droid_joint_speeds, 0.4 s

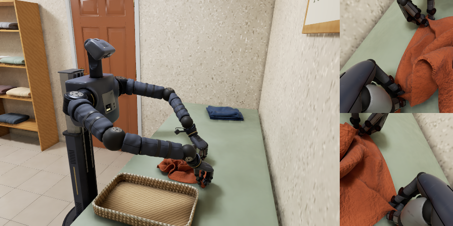R joints 75 31 -92 57 106 -42 -36, 685 -163 17, 2 1 -100, 62 78 2, 3, tips 16 35 126, 22 53 126, 5 53 126, -12 48 122, -28 49 109. L joints 78 24 -101 79 56 -39 41, 641 35 17, 5 -3 -100, -86 51 -6, 0, tips 15 -36 125, 21 -51 126, 5 -51 125, -12 -47 122, -28 -49 109. Torso joints 665. Base. Camera 784 -1120 691, -25 91 -33, 96 27 2

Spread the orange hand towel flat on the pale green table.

[0.07, 0.08, -0.04, 0.19, -0.10, 0.04, 0.15, 1.00, 0.000, 0.000, 0.000, 0.000, 0.000, 0.000, 0.000, 0.000, 0.000, 0.000, 0.000, 0.000, 0.000, 0.000, 0.000, 0.06, 0.05, 0.01, 0.08, 0.04, -0.03, -0.07, 1.00, 0.000, 0.000, 0.000, 0.000, 0.000, 0.000, 0.000, 0.000, 0.000, 0.000, 0.000, 0.000, 0.000, 0.000, 0.000, 0.000, 0.000, 0.000, 0.000]
